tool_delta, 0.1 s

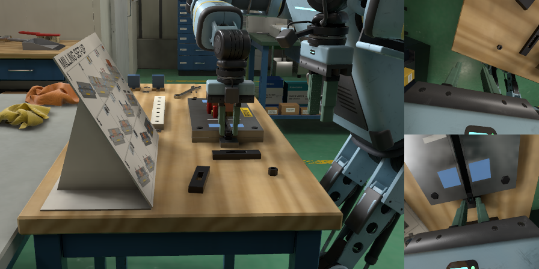R 71 337 1125, 0 100 0, 100 0 6, 21. L 217 212 838, 0 100 0, -21 0 98, 44. Base. Camera 375, 1 30 95, 100 -2 0

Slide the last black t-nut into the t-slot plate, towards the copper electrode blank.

R499501499500500500479 L500500500 B500500500
